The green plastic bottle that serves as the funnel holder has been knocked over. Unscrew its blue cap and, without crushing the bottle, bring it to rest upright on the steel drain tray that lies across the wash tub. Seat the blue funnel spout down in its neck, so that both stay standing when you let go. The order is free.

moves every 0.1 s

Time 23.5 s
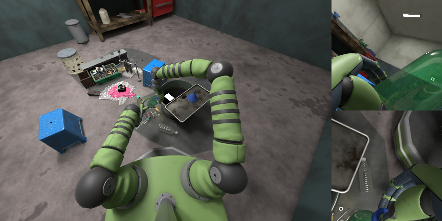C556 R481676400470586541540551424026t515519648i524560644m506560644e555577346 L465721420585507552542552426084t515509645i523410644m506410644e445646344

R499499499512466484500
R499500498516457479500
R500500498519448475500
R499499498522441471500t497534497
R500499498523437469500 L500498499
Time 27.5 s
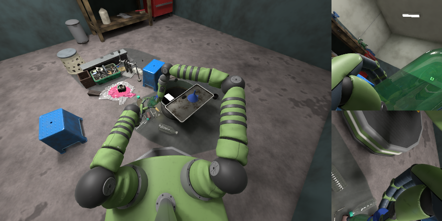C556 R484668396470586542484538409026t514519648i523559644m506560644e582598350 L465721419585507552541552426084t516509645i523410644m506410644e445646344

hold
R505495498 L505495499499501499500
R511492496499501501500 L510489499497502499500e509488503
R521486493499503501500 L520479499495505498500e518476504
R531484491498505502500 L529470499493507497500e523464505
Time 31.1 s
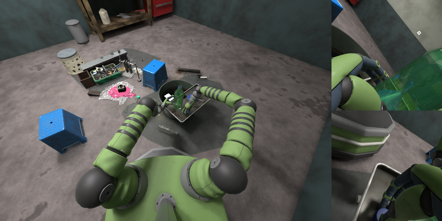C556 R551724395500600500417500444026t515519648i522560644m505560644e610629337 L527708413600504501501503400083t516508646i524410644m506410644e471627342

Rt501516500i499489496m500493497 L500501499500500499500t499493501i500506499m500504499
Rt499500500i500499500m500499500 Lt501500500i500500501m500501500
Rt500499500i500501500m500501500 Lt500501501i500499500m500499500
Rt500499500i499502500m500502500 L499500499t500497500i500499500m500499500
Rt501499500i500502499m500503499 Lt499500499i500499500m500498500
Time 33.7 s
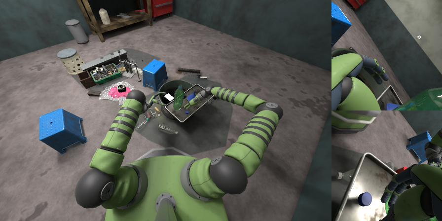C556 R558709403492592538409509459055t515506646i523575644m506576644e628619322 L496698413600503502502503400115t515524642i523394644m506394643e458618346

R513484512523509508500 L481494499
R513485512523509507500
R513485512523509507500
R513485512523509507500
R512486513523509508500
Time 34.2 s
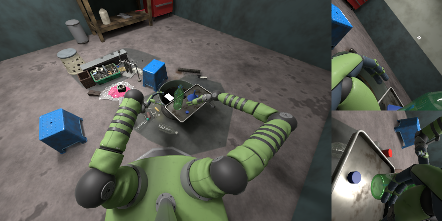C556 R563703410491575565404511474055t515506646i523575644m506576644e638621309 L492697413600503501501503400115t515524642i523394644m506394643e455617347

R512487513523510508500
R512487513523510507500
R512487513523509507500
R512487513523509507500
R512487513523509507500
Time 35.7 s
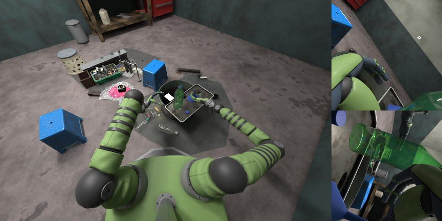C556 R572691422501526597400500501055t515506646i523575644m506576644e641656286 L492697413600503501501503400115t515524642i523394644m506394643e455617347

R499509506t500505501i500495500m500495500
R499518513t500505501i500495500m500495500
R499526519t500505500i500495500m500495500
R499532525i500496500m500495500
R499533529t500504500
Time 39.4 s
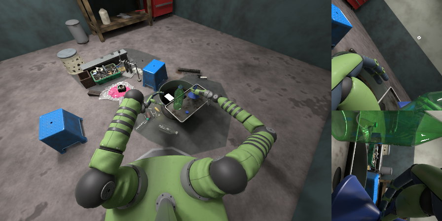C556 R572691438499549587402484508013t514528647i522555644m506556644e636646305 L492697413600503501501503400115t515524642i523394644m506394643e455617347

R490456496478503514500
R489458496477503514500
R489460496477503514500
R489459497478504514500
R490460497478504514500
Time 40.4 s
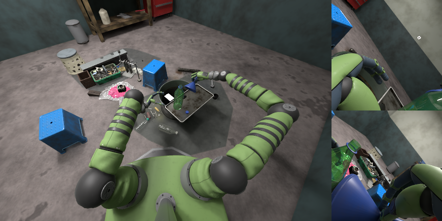C556 R562662433478587544416460536013t515528647i522556644m505556644e633610315 L492697413600503501501503400115t515524642i523394644m506394643e455617347

R490462497478504514500
R490463497478504514500t503529496m500488493
R490463497478504514500
R490464497478504514500
R490464497478504514500
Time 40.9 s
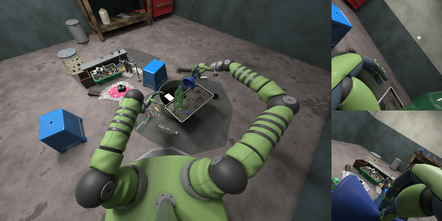C556 R558647431462591519426458553013t515528647i522555644m505556644e628601320 L492697413600503501501503400115t515524642i523394644m506394643e455616347

R490464497478504514500
R490464496478504514500
R490465496478504514500
R490466496478504514500
R490469496478504514500
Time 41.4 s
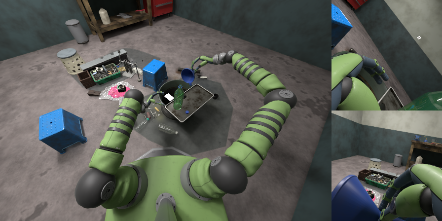C556 R553633429445583494438463569013t515528647i522555644m505556644e623596324 L492697413600503501501503400115t515524642i523394644m506394643e455616347

R488476495478504514500
R486485493478504514500
R483498492478504514500
R482509490478504514500
R480516489478504514500
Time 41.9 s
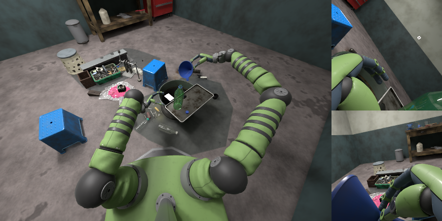C556 R547628425429566475448475582013t515528647i522555644m505556644e620597327 L492697413600503501501503400115t515524642i523394644m506394643e455616347

R479520489478504514500e502525505
R478521489478504514500e503527503
R478522488477504514500
R479520488478504514500
R480519489478504514500
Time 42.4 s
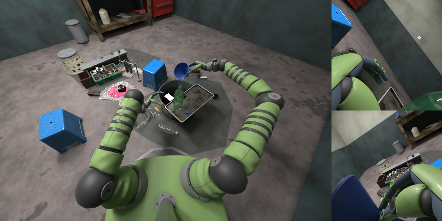C556 R538635420416540463456492590013t515528647i522555644m505556644e622607328 L492697413600503501501503400115t515524642i523394644m506394643e455616347

R481517489478504514500
R482516489478504514500
R484514490478504514500
R485514490479504514500
R487511492482503512500
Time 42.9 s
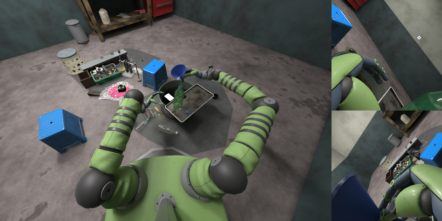C556 R530640416409511460461511591013t515528647i522555644m505556644e623616327 L492697413600503501501503400115t515524642i523394644m506394643e455616347

R490508494486502509500
R494503496
R497501498496501502500
hold
hold
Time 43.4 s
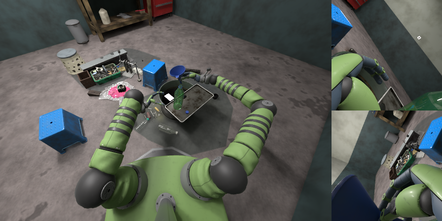C556 R528642415408498461462520590013t515528647i522555644m505556644e624620327 L492697413600503501501503400115t515524642i523394644m506394643e455616347

hold
R501502499501500499500
R502506498502500499500
R504509498503500499500
R504510497503499499500
R500508498
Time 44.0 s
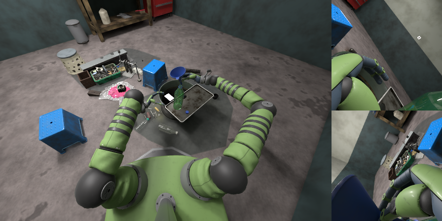C556 R529644415408500461462518591013t515528647i522555644m505556644e624621326 L492697413600503501501503400115t515524642i523394644m506394643e455616347

R496506498
R492504499
R492502499t502530497
R494503499500500501500
R499504499500500503500
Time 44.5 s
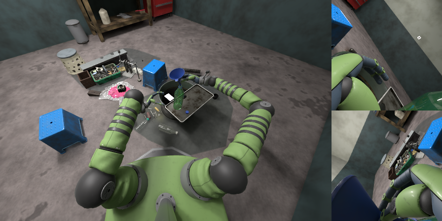C556 R527646414408501461461517591013t514528647i522555644m506557644e623622327 L492697413600503501501503400115t515524642i523394644m506394643e455616347

R504506499500501509500
R508508500500501514500
R509511500499500519500
R509514500499500521500
R507514500499500519500
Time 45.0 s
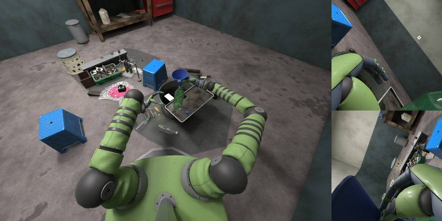C556 R530649415409484461459510591013t514528647i522555644m506557644e622636326 L492697413600503501501503400115t515524642i523394644m506394643e455616347

R505513499499500516500
R502508499500500510500
hold
R500501500500500502500
hold
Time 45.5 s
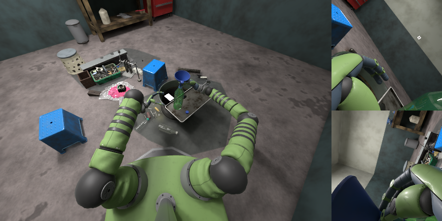C556 R531652414413471461458504591013t514528647i522555644m506557644e619647325 L492697413600503501501503400115t515524642i523394644m506394643e455616347

hold
Rt505529497m500487494
R499499499t502515499i499491497m500493497
Rt499500500i500499500m499500500
Rt499499500i500501500m500501500
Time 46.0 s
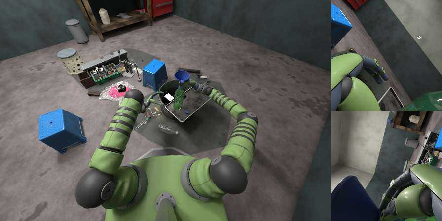C556 R531653415413470461458505591015t514527647i522556644m505557644e619647326 L492697413600503501501503400115t515524642i523394644m506394643e455616347

Rt500499500i500502500m500502500
Rt500499500i500502499m500502499
Rt500498500i500503499m500502499
Rt501491500i500508500m500508500
Rt501485499i501513500m500512500
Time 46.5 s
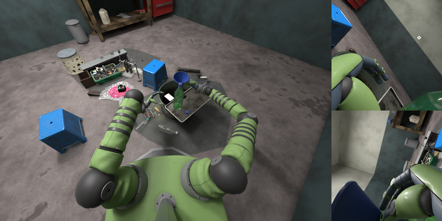C556 R531653415413470461458505591024t513522647i522561643m505562644e619647326 L492697413600503501501503400115t515524642i523394644m506394643e455616347

Rt501482498i501516500m500516500
Rt501482498i501517500m501517500
Rt501484498i500515500m501515500
Ri500510500
Rm500504500
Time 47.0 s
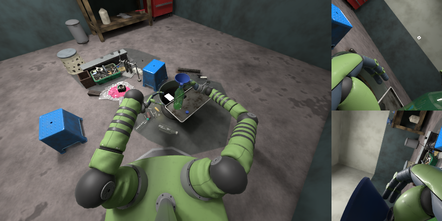C556 R531653415413470461458505591074t515497644i523585644m506586644e619647326 L492697413600503501501503400115t515524642i523394644m506394643e455616347

hold
hold
R499499499
R499500499
hold
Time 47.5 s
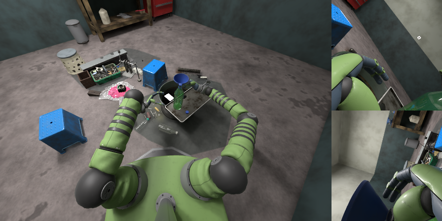C556 R531653415413470461458505591077t515495644i523587644m506587644e619647326 L492697413600503501501503400115t515524642i523394644m506394643e455616347

R500501499
R500502499
R500503499
R499503499
R499503500
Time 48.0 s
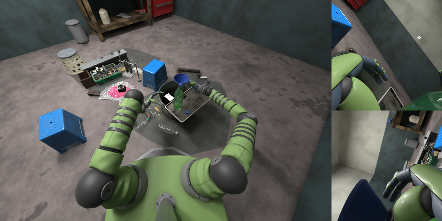C556 R531654414413470461458505591077t515495644i523587644m506587644e619648325 L492697413600503501501503400115t515524642i523394644m506394643e455616347

R500503500
R503503501
R507502503
R515501507
R525500512e495500503
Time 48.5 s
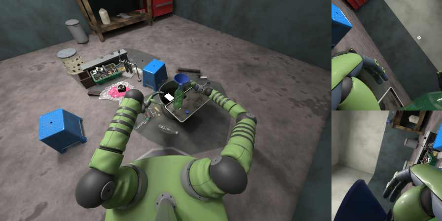C556 R533655415413470461458505591077t515495644i523587644m506587644e618648326 L492697413600503501501503400115t515524642i523394644m506394643e455616347

R535499516e492499507
R543499519e489498510
R546499521e484497514
R546498520
R540498518
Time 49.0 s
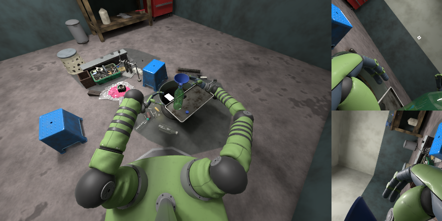C556 R549656423413470461458505591077t515495644i523587644m506587644e614647330 L492697413600503501501503400115t515524642i523394644m506394643e455616347

R532498514
R521499509
R511499505
hold
hold
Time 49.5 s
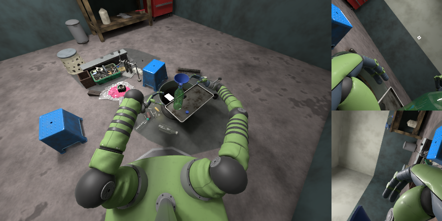C556 R558656427413470461458505591077t515495644i523587644m506587644e608647334 L492697413600503501501503400115t515524642i523394644m506394643e455616347

hold
hold
hold
hold
hold
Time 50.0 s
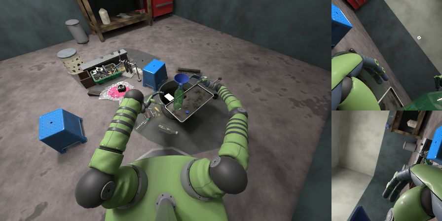C556 R558656427413470461458505591077t515495644i523587644m506587644e608647335 L492697413600503501501503400115t515524642i523394644m506394643e455616347

hold
hold
hold
hold
hold
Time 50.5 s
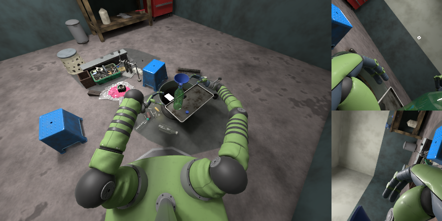C556 R558656427413470461458505591077t515495644i523587644m506587644e608647335 L492697413600503501501503400115t515524642i523394644m506394643e455616347

done
